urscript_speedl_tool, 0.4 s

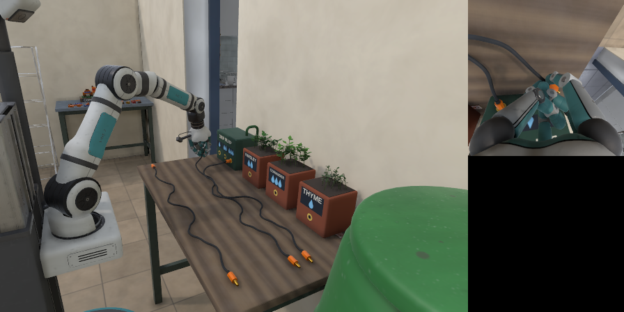R -139 482 1353, 9 96 25, 34 -27 90, 21, tips 0 31 90, 10 -1 147, -7 -14 108, 2 -9 124, -10 -2 146. Base. Camera 1338, 1 34 94, 100 -2 0

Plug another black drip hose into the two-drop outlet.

speedl(in_tool([-0.040, 0.005, 0.009, 0.01, -0.19, 0.69]), a=5)
rq_move(207)
set_thumb([0.000, 0.000, 0.000])
set_index([0.000, 0.000, 0.000])
set_middle([0.000, 0.000, 0.000])
set_ring([0.000, 0.000, 0.000])
set_little([0.000, 0.000, 0.000])
set_base([0.000, 0.000, 0.000])
